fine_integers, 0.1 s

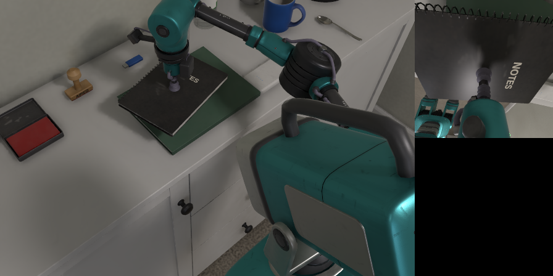R 573 -160 83, 0 0 -100, 54 -84 0, 0. Camera 12 246 828, 44 -40 -80, -66 -75 1
57333,-15993,8264,-30129,-8782,21,0

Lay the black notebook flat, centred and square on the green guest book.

58021,-19226,7616,-30666,-6652,7,0
